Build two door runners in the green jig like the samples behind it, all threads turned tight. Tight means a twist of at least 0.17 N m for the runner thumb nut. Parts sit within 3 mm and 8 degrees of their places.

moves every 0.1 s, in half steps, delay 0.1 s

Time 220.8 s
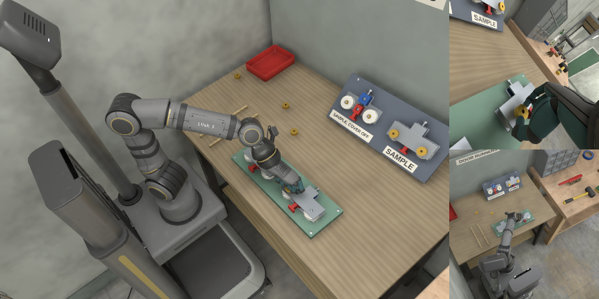C550 R512706378499600501566501425011t513523591i515555592m505538553e416638400

R499500502496646499500
R499500502496646499500
R499500502497646501500
R499500502499644502500
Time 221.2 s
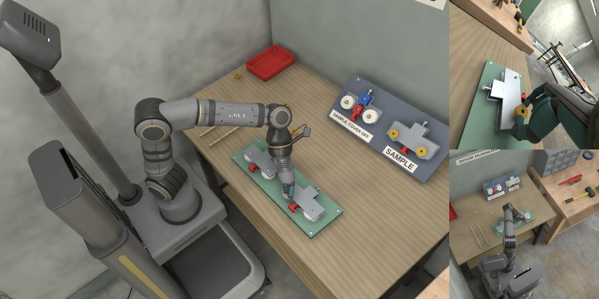C550 R511706378501600500490500401011t514522591i515554592m505538553e433638393

R499500502499626504500
R499500502499600504500
R499500502499562504500
hold
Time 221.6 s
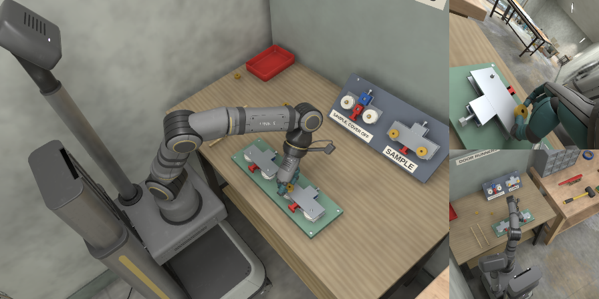C550 R511707378500600500429500429011t515522591i515554592m505538553e451645386

R500500500499512502500
hold
hold
hold
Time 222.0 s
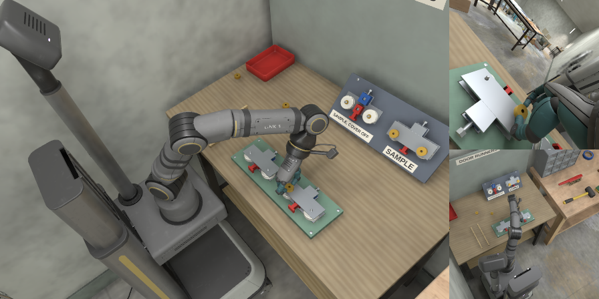C550 R511707378500600499423499436011t515522591i515554592m505538553e454646386

hold
R502500501500498500500t499503499i501494498
R502500501500490500500t500501500i500499500
R503500499503460499500t500499500i500501500e478488501
R503500499503426499500t500498500i500502500
R503500499500394500500t500497500i500502499
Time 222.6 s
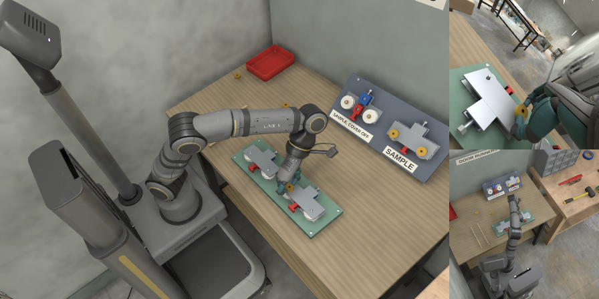C550 R511707378500600500427500431012t515522591i514555592m505538553e453646386

R502500501500374500500t500497500i500502500
R500498500500362500500i500502500
R500498500500358500500t499500500
R500498500498358499500i499502500m500499502
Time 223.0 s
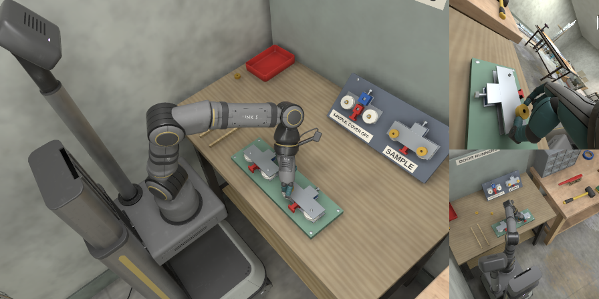C550 R512707378500600501485501401016t515519591i514558592m505538553e438640390

R500500500498358499500m500499505
R502500501498360499500i500501500
R503498499499362497500m500500505
R504496499499368497500m500500505
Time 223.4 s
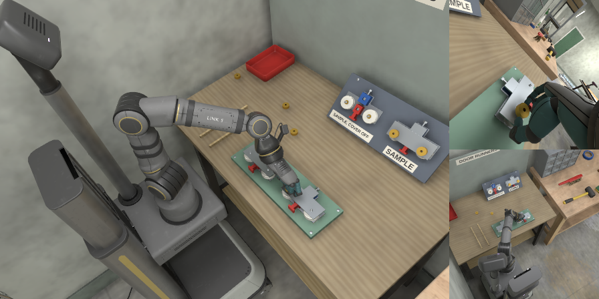C550 R511707378498600501561502421016t514519591i514559592m505537557e418638400

R505494498499376496500
R505496498499380497500
R505498498499382497500
R505500498499380497500
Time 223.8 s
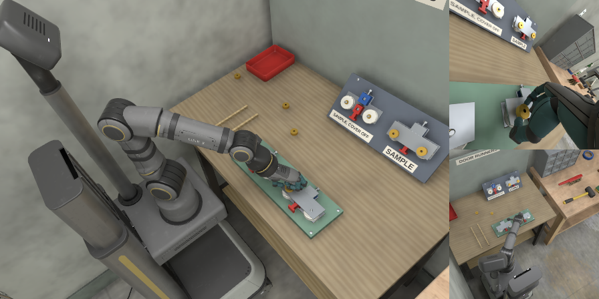C550 R511707378499600500598501481016t514519591i514560592m505537562e412638395

R504500499501372498500m500500501
R504500499501364498500
R504498499501360498500
R504498499501358496500
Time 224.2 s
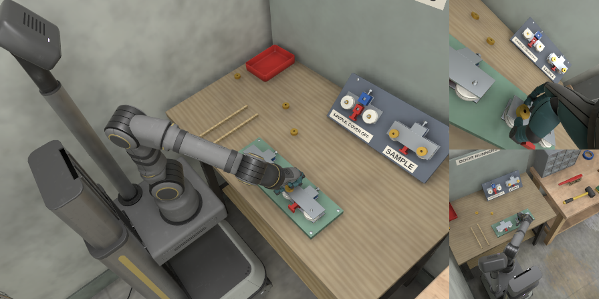C550 R511707378498600500587502550016t514519591i514560592m505537562e421638389

R504498501501356496500e638528508
R502500501503362499500
R499500502502382501500
R497502501502410501500
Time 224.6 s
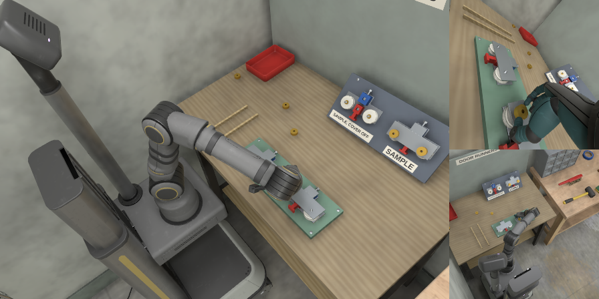C550 R512706378501600499524501597016t514519591i514560592m505537563e443641390

R499500502502446501500
hold
hold
R500500500500498500500
